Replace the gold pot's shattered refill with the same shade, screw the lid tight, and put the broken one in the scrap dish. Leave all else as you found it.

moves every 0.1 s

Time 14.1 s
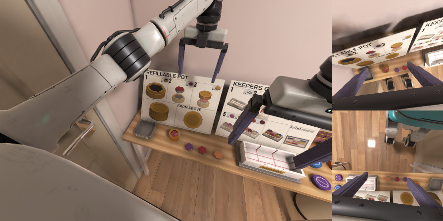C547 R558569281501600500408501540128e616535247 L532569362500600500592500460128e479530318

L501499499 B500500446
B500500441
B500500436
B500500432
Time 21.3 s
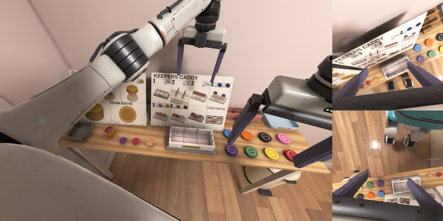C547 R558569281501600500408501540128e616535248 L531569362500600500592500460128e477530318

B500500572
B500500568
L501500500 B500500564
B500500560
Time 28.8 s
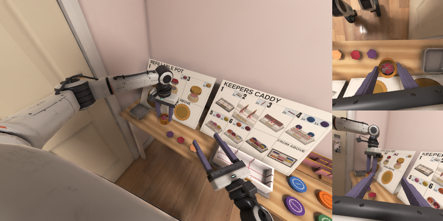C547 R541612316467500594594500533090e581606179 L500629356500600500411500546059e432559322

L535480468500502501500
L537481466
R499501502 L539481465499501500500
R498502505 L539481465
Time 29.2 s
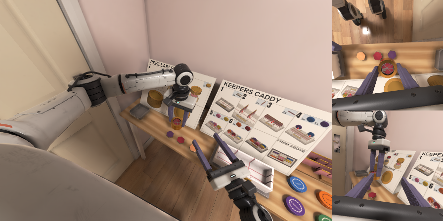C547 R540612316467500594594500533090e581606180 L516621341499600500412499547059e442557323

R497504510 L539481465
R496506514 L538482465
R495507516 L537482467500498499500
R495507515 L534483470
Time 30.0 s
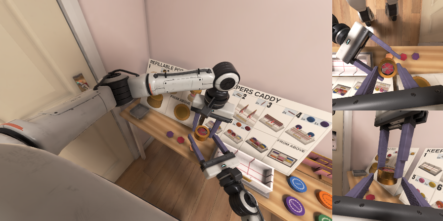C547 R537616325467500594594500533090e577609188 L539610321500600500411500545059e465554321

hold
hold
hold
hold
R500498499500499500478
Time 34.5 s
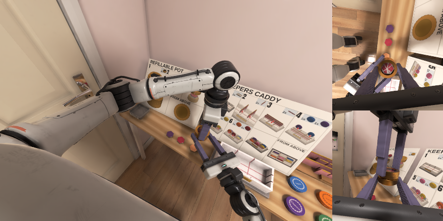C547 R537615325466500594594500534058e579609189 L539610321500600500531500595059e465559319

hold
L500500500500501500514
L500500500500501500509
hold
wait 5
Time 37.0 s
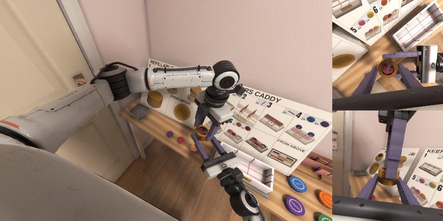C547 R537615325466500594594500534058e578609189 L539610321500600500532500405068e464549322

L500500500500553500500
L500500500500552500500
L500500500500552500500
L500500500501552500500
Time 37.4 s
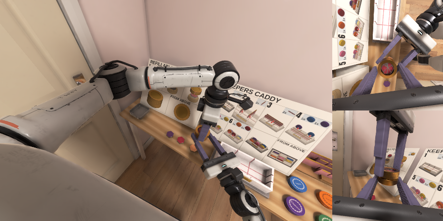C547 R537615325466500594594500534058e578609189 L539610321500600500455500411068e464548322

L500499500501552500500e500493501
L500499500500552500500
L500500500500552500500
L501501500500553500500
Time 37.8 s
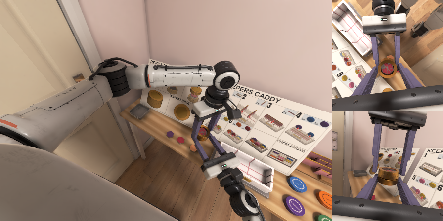C547 R537616325466500594594500534058e578609189 L539610321500600500405500468068e464546323

L500500500500553500500
L500500500500552500500e500494501
L500500500500550500500
L500499500500541500500
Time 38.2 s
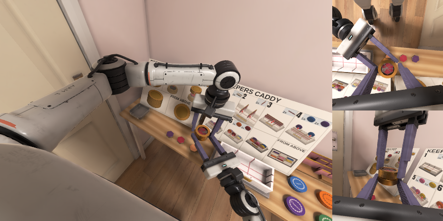C547 R537615325466500594594500534058e579609189 L539610321500600500410500544068e464544323

L500500500500530500500
L500500500500516500500
L500500500500505500500
hold
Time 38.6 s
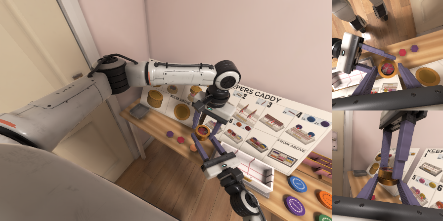C547 R537615325466500594594500534058e579609189 L539609321500600500427500568068e464544323

L500500500500500500479
hold
hold
hold
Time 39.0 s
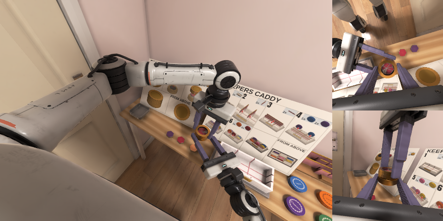C547 R537615325466500594594500534058e579609189 L539609321500600500427500568060e464544323

L500500500500498500500
L500500500500488500500
L500500500500476500500
L500500500500462500500
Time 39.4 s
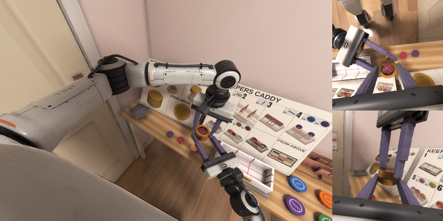C547 R537615325466500594594500534058e579609189 L539609321500600500412500547059e464544323

L500500499500451500500e499501500
L500500499500446500500
L500499500500446500500
L500500500500446500500
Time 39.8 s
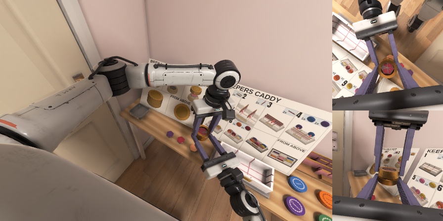C547 R537615325466500594594500534058e579609189 L539609321500600500405500470059e464545323

L500500500500445500500e499501500
L500499500500445500500
L500499500500445500500
L500500500500445500500
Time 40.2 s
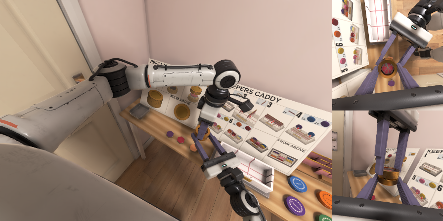C547 R537615325466500594594500534058e579609189 L539609321500600500458500409059e464547323

L500500499500445500500
L500500499500445500500
L500499500500446500500e501502499
L500499500499446500500
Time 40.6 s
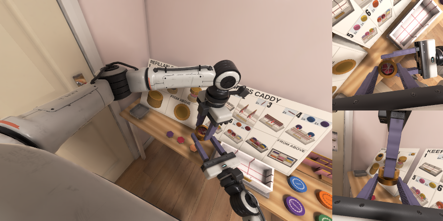C547 R537615325466500594594500534058e578609188 L539609321500600501538500408059e464549322

L500500500500445500500
L500500499500445500500
L500499499500445500500e501504499
L500499499499445500500
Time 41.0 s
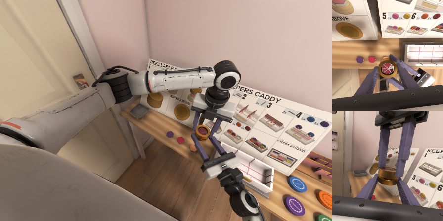C547 R537615325466500594594500534058e578609188 L539609321500600501594500466059e465552322

L500499500499445500500
L500499500500446500500e500504499
L500499500500446500500
L500499499500445500500
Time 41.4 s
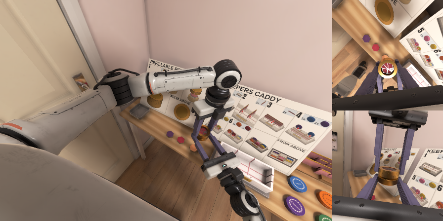C547 R537615325466500594594500534058e578609189 L539609321500600501589500546059e465554321

L500499499500447499500
L500499499500457499500
L500500500499469500500
L500498500499483500500e501499500
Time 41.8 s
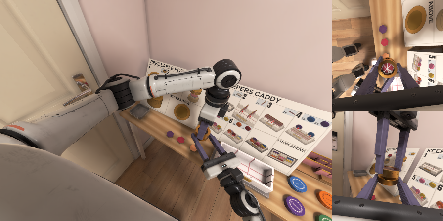C547 R537615325466500594594500534058e578609188 L539609321500600500550500587059e466557320

L500496500500494500500
L500495500
L500495500
hold
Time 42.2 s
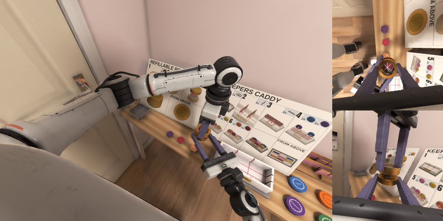C547 R537615325466500594594500534058e578609189 L539607321500600500548500588059e466556320

hold
L500500500
hold
L499499500
L497497502
L494494504
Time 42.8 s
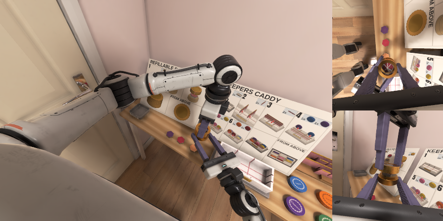C547 R537615325466500594594500534058e578609189 L538606321500600500548500588059e465555320

L485493510
L475494517e475496507
L465496523e464488510
L460500526e459488509
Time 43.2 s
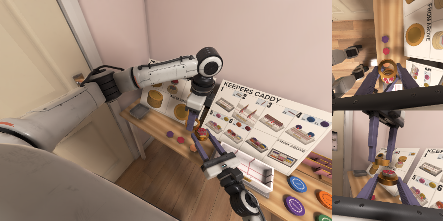C547 R537615325466500594594500534058e578609189 L526604329500600501548499588059e455553323

L460507526
L463514524
L466524521
L469532520
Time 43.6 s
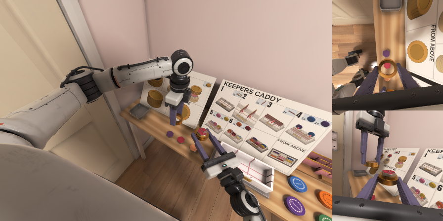C547 R537615325466500594594500534058e579609189 L511611339500600500548500588059e439554324

L471537519
L473538518
L473539517
L474538517
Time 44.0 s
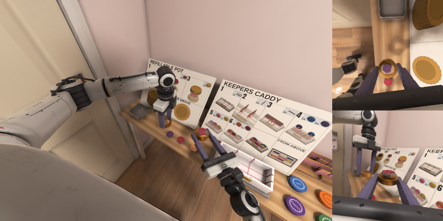C547 R537615325466500594594500534058e579609189 L498628347500600500548500588059e429560321

L479537514
L484535511
L491530506
L496524502
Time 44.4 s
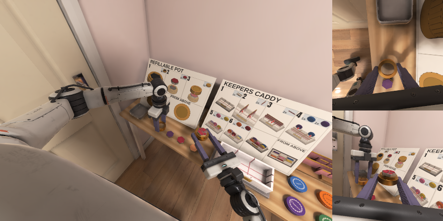C547 R537615325466500594594500534058e579609189 L493642351500600500548500588059e426565318

L500515500
L501508500500500500514
L501503500500500500513
hold
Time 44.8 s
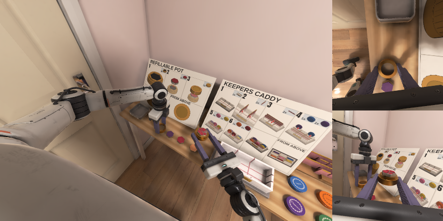C547 R537615325466500594594500534058e579609189 L493646351500600500548500588061e426567318

hold
hold
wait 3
L503493498500501500500
L507485495500503500500
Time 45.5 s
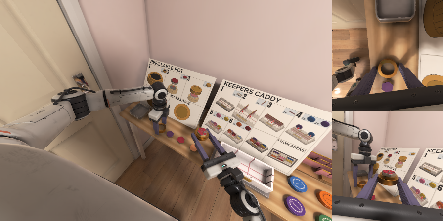C547 R537615325466500594594500534058e579609189 L493645350500600500548500588072e426567318

L514474491500506500500
L520464487500508500475
L523458485500510500500
L525456484500510500500e517482509
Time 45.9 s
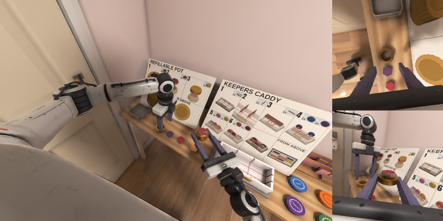C547 R537615325466500594594500534058e579609189 L501630345500600500558500581072e430563320

L525455484500510500500
L525455483499511500500
L526459483499511500500
L529465482500512501500
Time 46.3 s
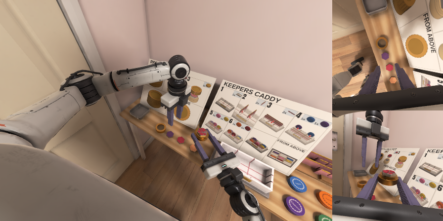C547 R537616325466500594594500534058e578609189 L512612338500600500570500571047e439555324

L534477478500513501500
L538488475500514500500
L541499473499514500500e537496497
L541505474500513500500
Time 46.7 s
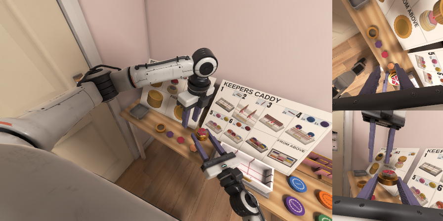C547 R537615325466500594594500534058e578609189 L528605328499600500583500555047e455552324

L533509478500510499500
L523510484500507499500
L512510492
L505507497
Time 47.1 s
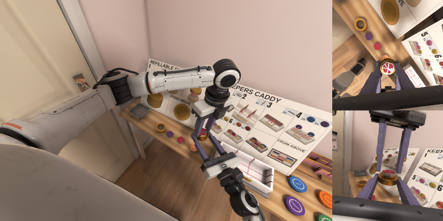C547 R537615325466500594594500534058e578609189 L539609321500600500589500546047e465553321

L501504500
hold
hold
L500500500500500500483
hold
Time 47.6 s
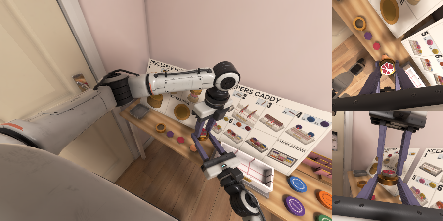C547 R537615325466500594594500534058e578609189 L539610321500600500589500546047e465554321

hold
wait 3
L500499500500500500492
hold
L500500500
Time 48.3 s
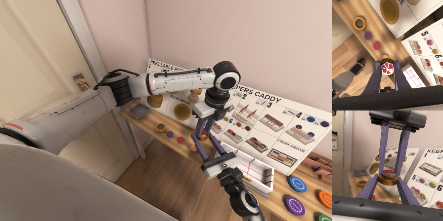C547 R537615325466500594594500534058e578609189 L539610321500600500589500546037e465554321

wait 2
L499495500
L498490502
L491486507500501500500
L482486513500502500500
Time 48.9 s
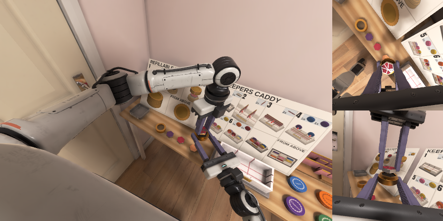C547 R537615325466500594594500534058e578609189 L538607321500600500589500545037e464552322

L472490521500503500500
L464496528500504500500
L460499531499503500500e462496506
L458500531500502501500
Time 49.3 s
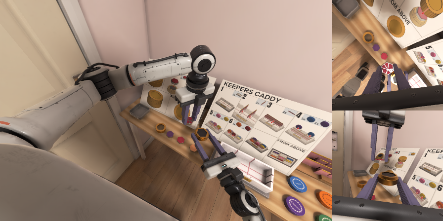C547 R537615325466500594594500534058e578609189 L523604333501600500591499541037e449551324

L458500531500502501500
L458500531
L458503532
L460506531
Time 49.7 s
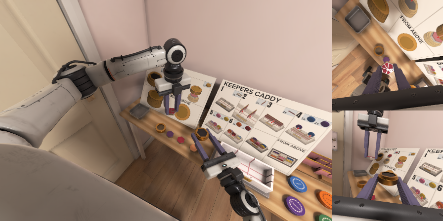C547 R537615325466500594594500534058e579609189 L505604347500600500592500539037e434550324

L462513529
L463519528e474501494
L463524528
L464526527501499500500
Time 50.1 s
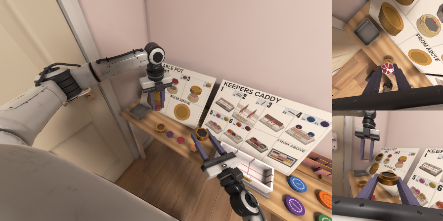C547 R537615325466500594594500534058e578609189 L488612359500600499592500539037e424551322

L464528526
L464527527501498500500
L465527527500498500500
L465526527500498500500
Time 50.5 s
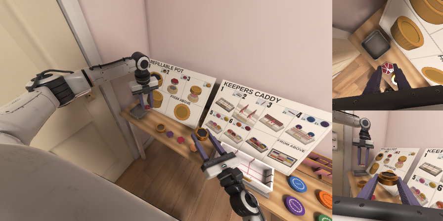C547 R537615325466500594594500534058e578609189 L473624371500600499591500541037e418555319

L467525526501497500500
L470523523501497501500
L477517517501498501500
L486511511501498500500
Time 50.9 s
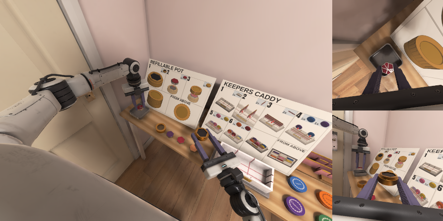C547 R537615325466500594594500534058e578609188 L460634380500600499589500545037e418557319

L493505506
hold
L500500500
hold
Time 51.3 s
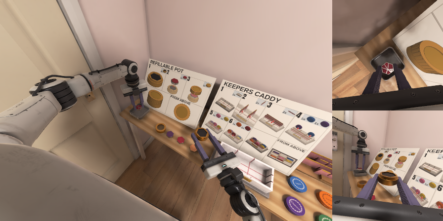C547 R537615325466500594594500534058e578609189 L458635382500600500589500546037e418558319

L500501500
L500506500
L500512501
L501519502e507504501
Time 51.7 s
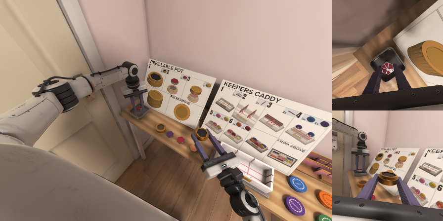C547 R537615325466500594594500534058e578609189 L458639382500600500589500546037e419559319

L501522502
L501516501
L500509500500500500514
L500503500500500500510
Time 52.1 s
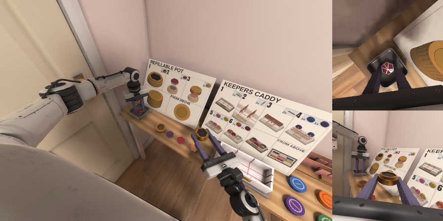C547 R537615325466500594594500534058e578609189 L458645383500600500589500546037e422561319

L500501500
hold
hold
hold
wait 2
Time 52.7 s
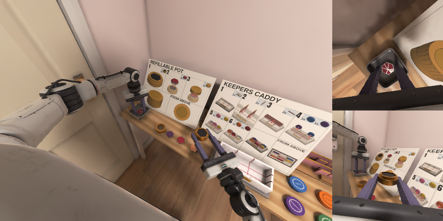C547 R537615325466500594594500534058e578609189 L458645383500600500589500546047e422561319

L501494500
L503487498
L509479493
L516474486500499500507
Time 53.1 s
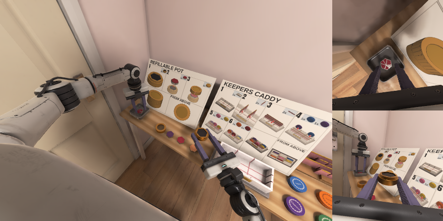C547 R537615325466500594594500534058e578609189 L461639380500600500589500546047e420559319

L527477477
L536484470500499500500
L541492467e504501501
L542497465499498500500e510502503
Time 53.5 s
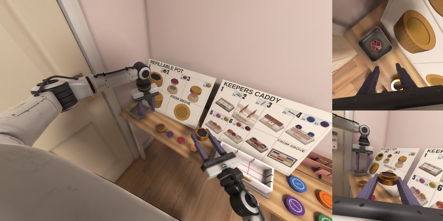C547 R537615325466500594594500534058e578609189 L477632368500600501588500547054e419558319

L543500464499497500500e514504503
L543500465499497500500e518506503
L543502465499497500500e521507503
L543503464499496500500
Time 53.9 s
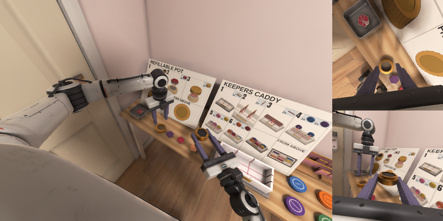C547 R537616325466500594594500534058e578609189 L495633352499600500586501552054e426561320

L543503464500495499500
L543504465500494499500
L541505466500494500500
L538505469499494500500
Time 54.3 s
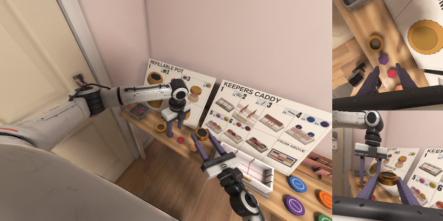C547 R537615325466500594594500534058e578609189 L514635337500600500581500559054e439565320

L528504477500496500500e523504499
L518502485500497500500
L509500493
hold
